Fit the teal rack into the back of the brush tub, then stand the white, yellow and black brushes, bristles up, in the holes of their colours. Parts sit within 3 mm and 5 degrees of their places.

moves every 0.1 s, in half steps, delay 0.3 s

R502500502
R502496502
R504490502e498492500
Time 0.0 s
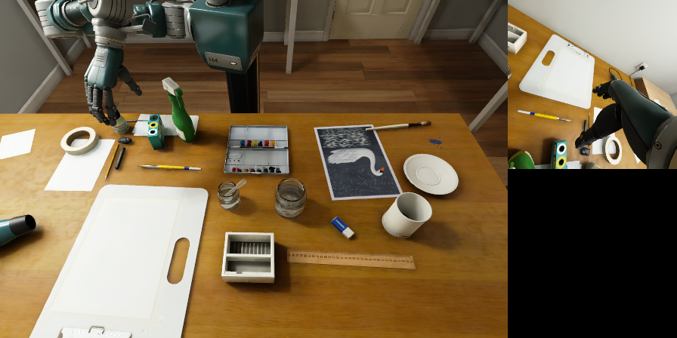C553 R414612387500600499468499405096t515488623i521606624m504606625r487607622l472604602e357590455

R504480500e500482500
R504472500e498472502
R502464502e498466502
R502454502e498458502
R502448502e500454500
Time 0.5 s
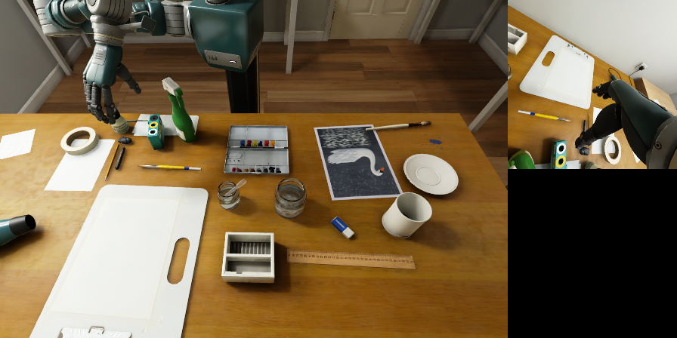C553 R414609387500600499468499405096t515488623i521606624m504606625r487607622l472604602e358586455

R502442502e500452500
R504446502e500452500
R504450502e500454502
R502460500e498462502
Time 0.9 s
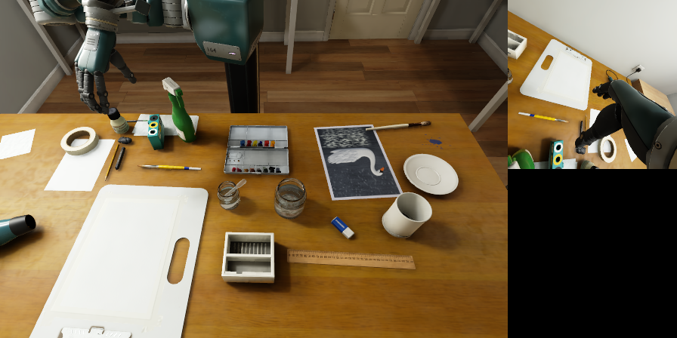C553 R414599387500600499468499405096t515488623i521606624m504606625r487607622l472604602e358576455

R502460500e498464502
R502460502e498464502
R504460502e498462502
R504460502e498462500
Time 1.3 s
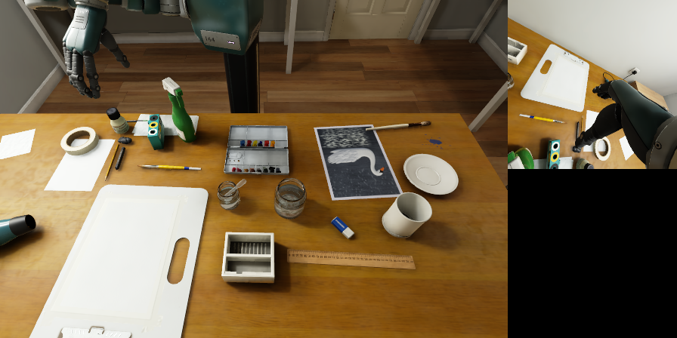C553 R414588387500600499468499405096t515488623i521606624m504606625r487607622l472604602e358567455

R502458502e498460500
R502454502e498458502
R502456502e498458502
R504456502e498458502
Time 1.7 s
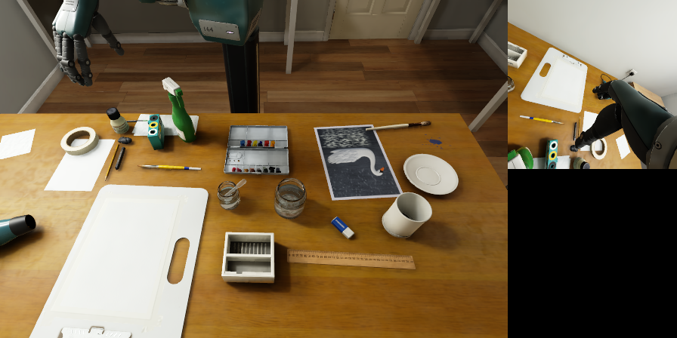C553 R414580387500600499468499405096t515488623i521606624m504606625r487607622l472604602e358558455

R504456502e498458502
R502458502e498460502
R502458500e498460502
R502456500e498460502
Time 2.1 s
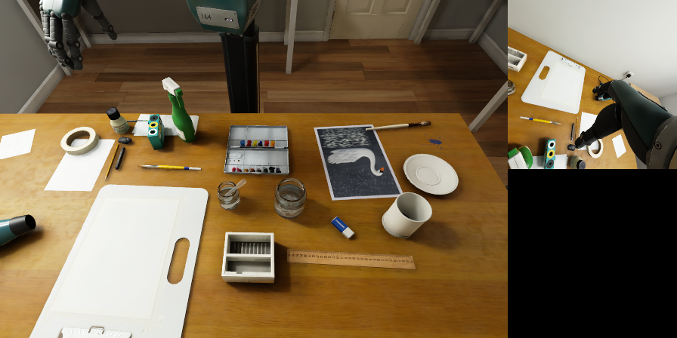C553 R414570387500600499468499405096t515488623i521606624m504606625r487607622l472604602e358549455

R504456502e500460500
R504456502e498460500
R504458502e498458502
R502456502e498458502
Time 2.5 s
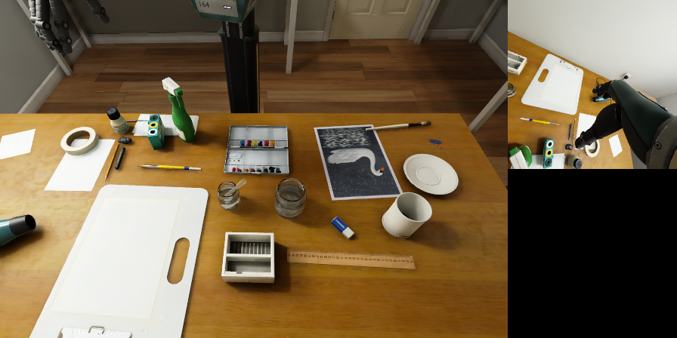C553 R414562387500600499468499405096t515488623i521606624m504606625r487607622l472604602e358540455

R502454502e498458502
R504456502e498458502
R504462502e498462502
R504472502e496468502
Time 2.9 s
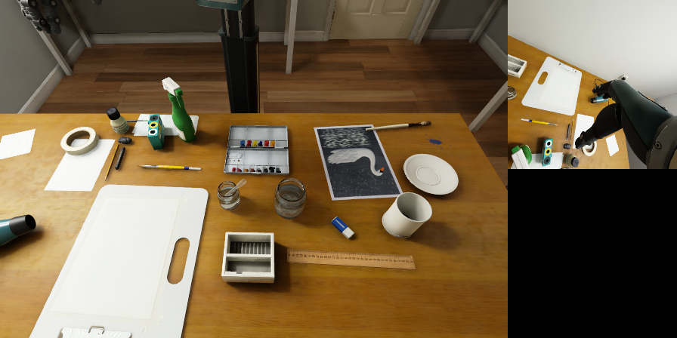C553 R414553387500600499468499405096t515488623i521606624m504606625r487607622l472604602e358531455

R502482502e496480502
R502490502e498490502
hold
hold
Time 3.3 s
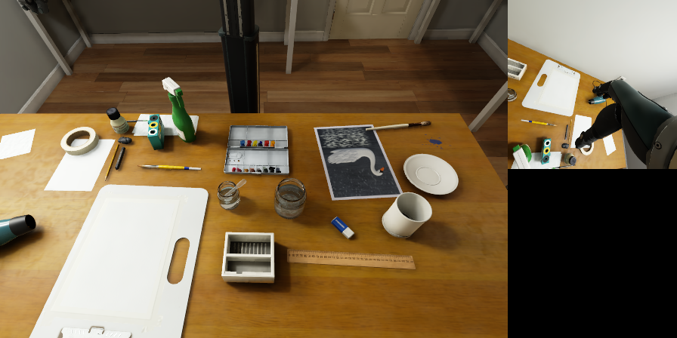C553 R414546387500600499468499405096t515488623i521606624m504606625r487607622l472604602e357524455

hold
R510524507508506502500t500501501i500499501m500498500r500498500l500499501
R515552515516514501500t500507501i500493501m500493500r500493500l500495503
R521580521524520501500t500511501i500488501m500488500r500488500l500492504
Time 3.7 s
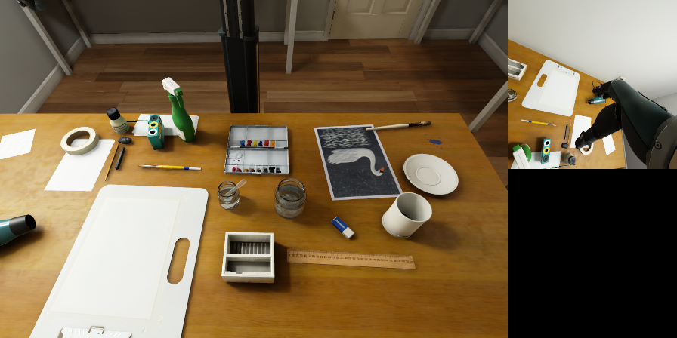C553 R414546387500600500467500406096t515488623i521606624m504606625r487607622l472604602e357523455

R521594523528524501500t500515501i500486501m500488500r500488500l501492504e514522469
R519604525528526503500t500513500i500488500m500488500r500488500l501492504e517508473
R515606525528528503500t500512500i500489500m500488500r500488500l500492503e517506475
R511608525526530503500t500505500i500499500m500498500r500494500l500493502e517508475
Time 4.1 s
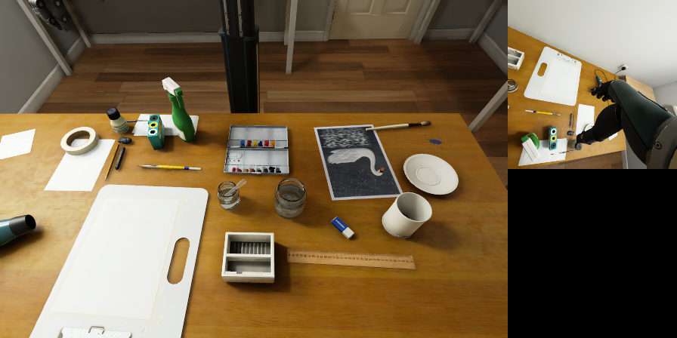C553 R417561391501599515456514411079t515500624i521593626m504595625r488595622l472597606e360527450

R509610524526530503500t501517499i500493500m500496500r500495500l500492501e515522473
R503610522524530505500t500503500i500497500m500496500r500497500l500495500e518536469
R499610522522532505500t500510499i500494499e517548471
R495610522520532507500t499495500i500500499m500497500
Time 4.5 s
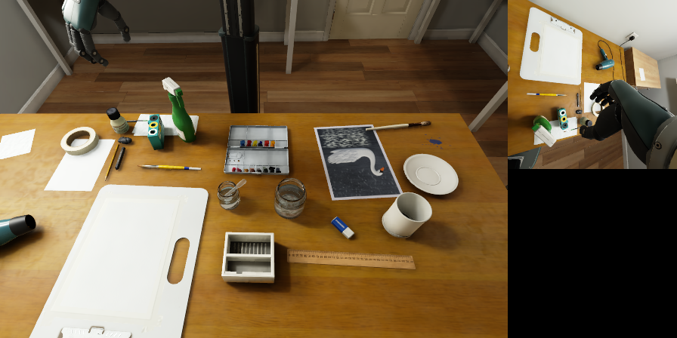C553 R420584396505594534438530427058t515513624i521585626m504587625r488584622l473586609e364529444

R491610520519532511500i500501500
R487610521517532515500
R485610521515530517500e523554477
R483610521515528519500e532536470
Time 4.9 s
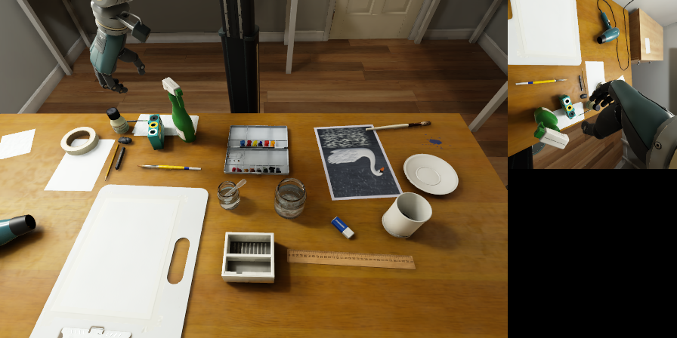C553 R418610401511587548420536452052t515514624i521581625m504581625r488582622l472584609e367540438

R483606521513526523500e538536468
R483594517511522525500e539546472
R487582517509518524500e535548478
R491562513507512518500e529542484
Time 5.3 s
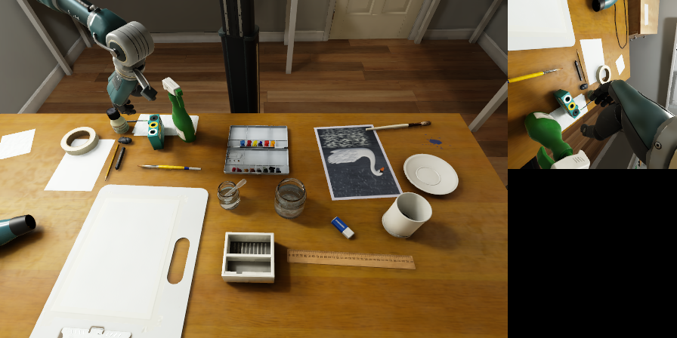C553 R414633406509583555408527474053t515513624i521582625m504581625r488582622l472584609e373550432

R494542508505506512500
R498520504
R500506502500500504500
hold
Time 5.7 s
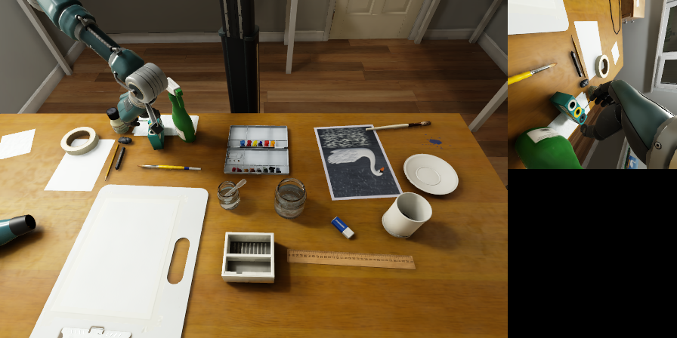C553 R412645408504581559403518482054t515513624i521582625m504581625r488582622l472584609e380558429

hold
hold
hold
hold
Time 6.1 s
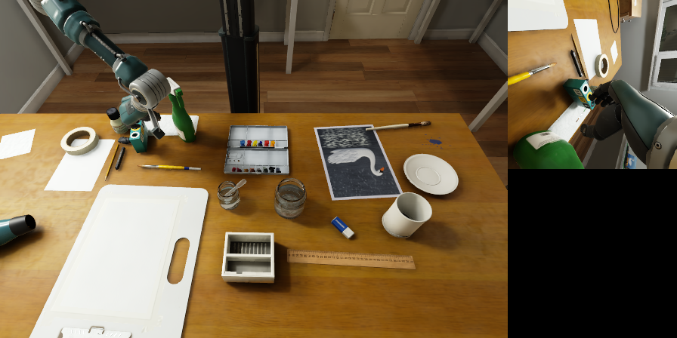C553 R412645408503581559403517482054t515513624i521582625m504581625r488582622l472584609e380559428

hold
R504498502
hold
R504498502
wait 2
R486502499498500506500
R468508496499500512500
R454510494499498516500
R452512493499498516500
R460510494497498514500
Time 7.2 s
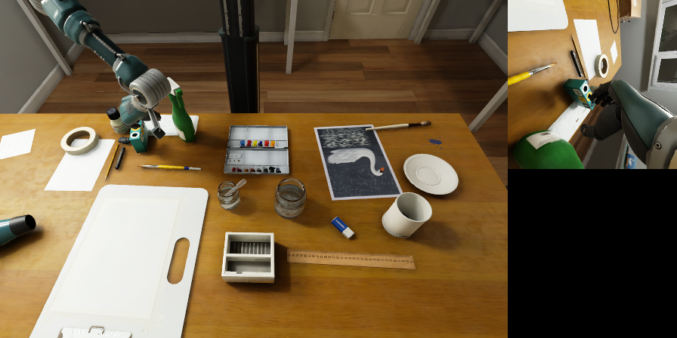C553 R410646408501581559403514482054t515513624i521581625m504581625r488582622l472584609e380559428

R472506495499500512500
R486502499
hold
hold
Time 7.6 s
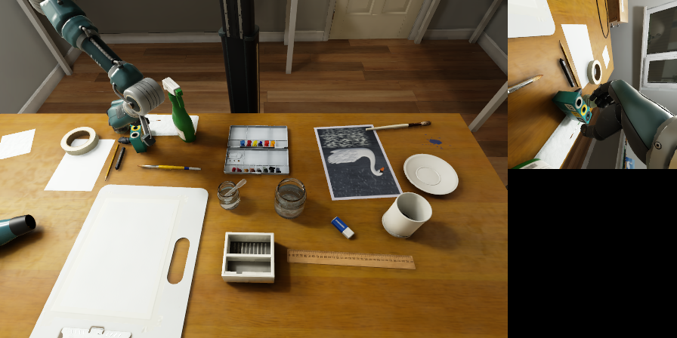C553 R399648406491581558402503481054t515513624i521581625m504581625r488582622l472584609e380560429

hold
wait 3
R502506502t501503500i500499500m500499500r500498500l500498500
R502516502498498500500t501509500i500496500m500498500
R502526502t500503500i500499500m500499500
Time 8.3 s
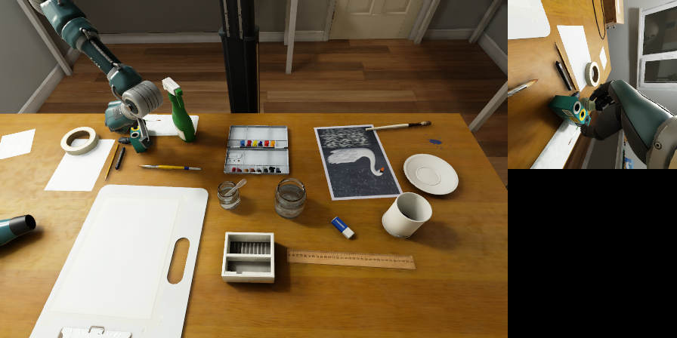C553 R399648406491581558402502481054t515513624i521581625m504581625r488582622l472584609e380560429

R502532502t500498500i500499500m500499500e512514495
R502534502
R502532502t500500501i500497500m500497500r500497500l500497500
R502524502t500506500m500498500
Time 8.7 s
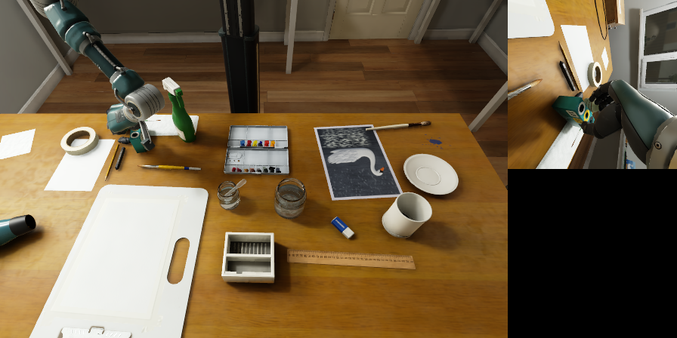C553 R398654406490581558402502480048t515517624i521579625m504580625r488580622l472582609e381563428

R502516502t500502500i500498500m500498500r500498500l500498500
hold
R502502502
hold
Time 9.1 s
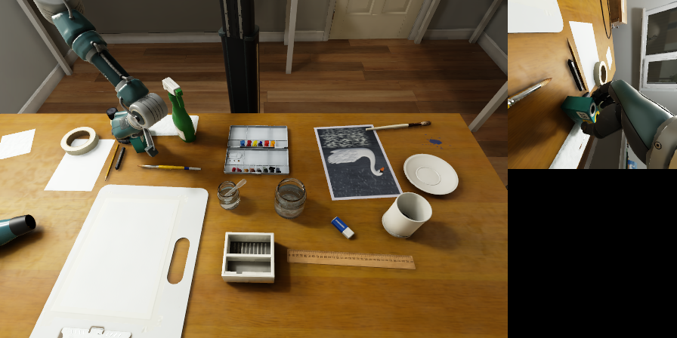C553 R398659406490581558402502480043t515519624i521577625m504578625r488578622l472579609e383566428

Rt500504500i500495500m500495500r500495500l500495500
hold
Rt500504500i500495500m500495500r500495500l500495500
Rt500504500i500495500m500495500r500495500l500495500
Rt500504500i500495500m500495500r500495500l500495500
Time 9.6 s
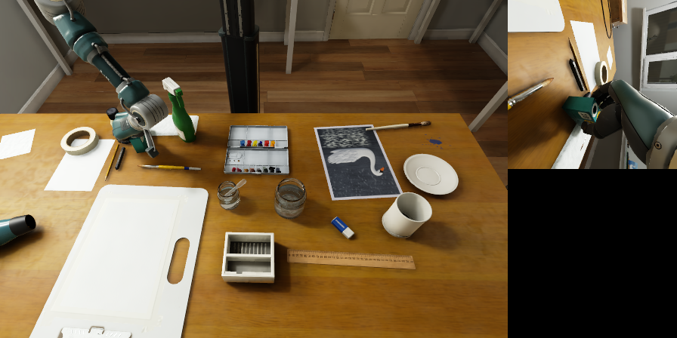C553 R398659406490581558402502480038t515520624i521573625m504573625r488574622l472575609e383566428

Rt500504500i500495500m500495500r500495500l500495500
Rt500501500i500494500m500495500r500495500l500495500
Rt500507498i500496499m500498499r500494500l500495500
Rt502522494i500491497m500496498r500496500
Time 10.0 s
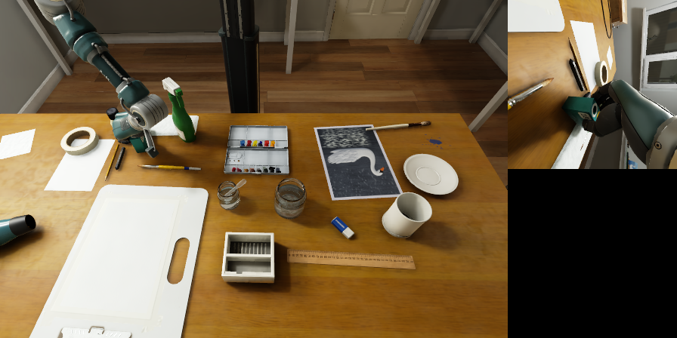C553 R398659406490581558402502480030t515523625i521568626m504568626r488568622l472570609e383566428

Rt503535488i499485495m500493497r500496499
Rt503537486i499482494m500492497r500494498
Ri499479493m500490496l500498500
Rr501493498
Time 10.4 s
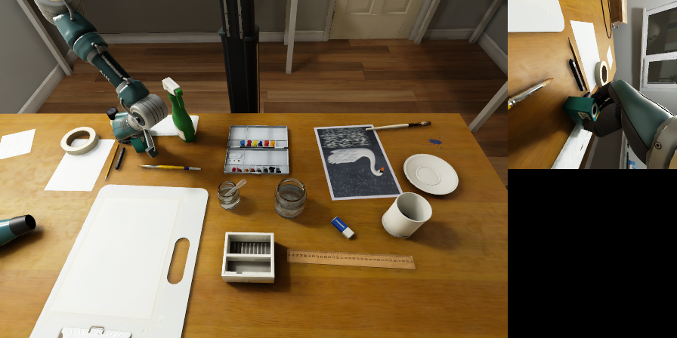C553 R398659406490581558402502480026t516525624i521567625m504567625r487566622l472565609e383566428

hold
hold
R502492500
R502482500
R500462502500500498500
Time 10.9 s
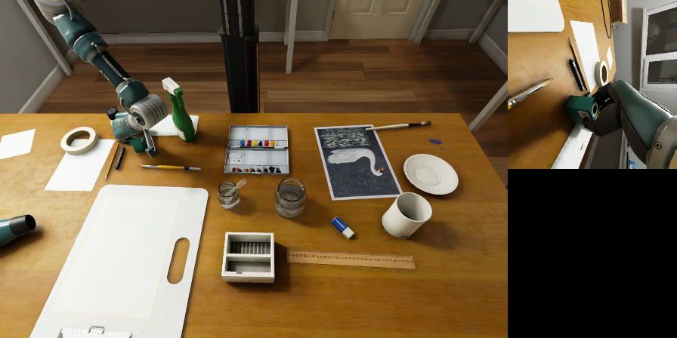C553 R398659406490581558402502480026t516526624i520567626m503566625r487565622l472563609e383566428

R494442506498498494500
R483420511497492484500t500535486
R471408516495488476500e423420550
R457408518495484472500
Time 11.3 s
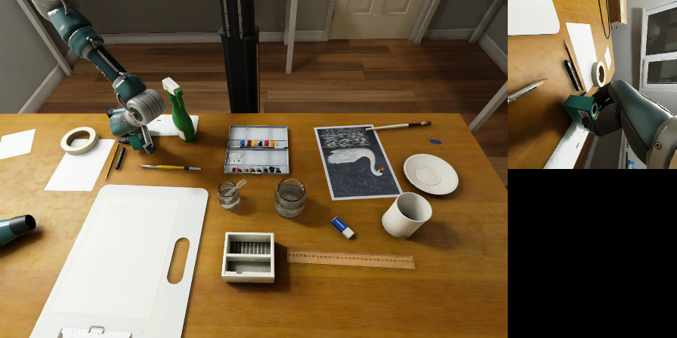C553 R398652406492582557402504480026t517526624i520567626m503566625r487564622l472563609e379562430

R447418521496480470500
R433430524499476474500
R419442528499474478500
R411456529499474488500t499535486e447466597
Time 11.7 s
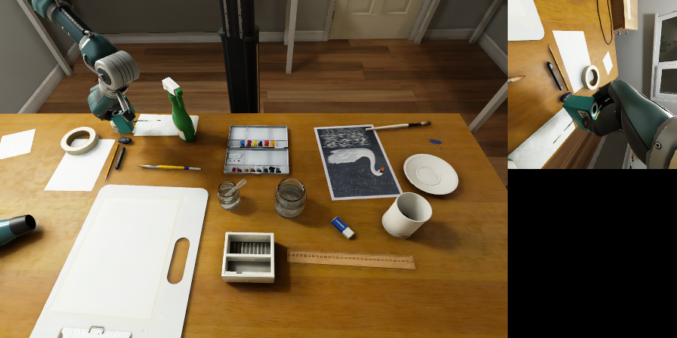C553 R390634410501585553408521468026t517526624i520567626m503566625r487564622l472563609e362546444

R405470529500474500500e460476586
R405486529499476512500
R405498531499478520500e472514576
R405504531497480528500e476524571
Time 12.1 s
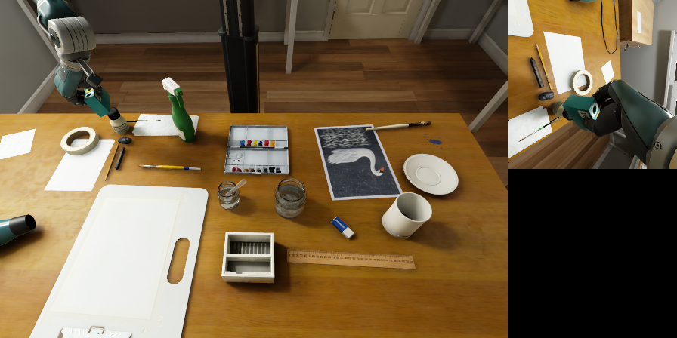C553 R371624416499585552418529451026t516526624i520567626m503566625r487564622l472563609e350538464

R408508533494482532500e481528567
R409510531492484534500e485526563
R411512529492486534500
R413510527492488532500t498535486m501490497
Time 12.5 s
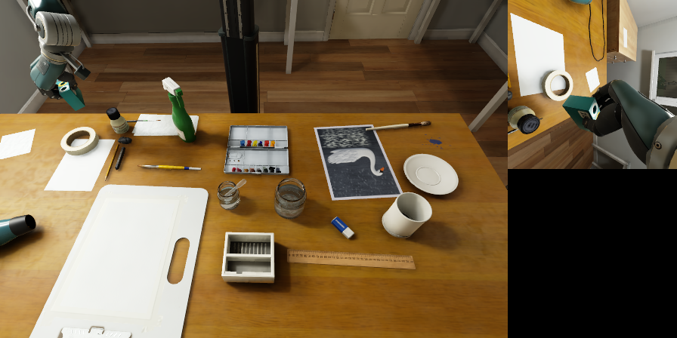C553 R349625422476584548422513439026t516526624i520567626m503566625r487565622l472563609e346542479

R417508526490490533500
R429506524491492526500e499530552
R443502519493494520500e498526546
R467500512495496512500e499510526
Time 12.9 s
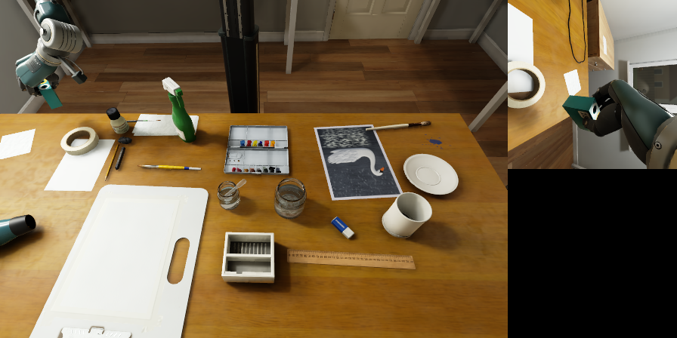C553 R330627428453578540427491432026t515526624i520567626m504566625r487565622l472563609e344546490

hold
hold
hold
hold
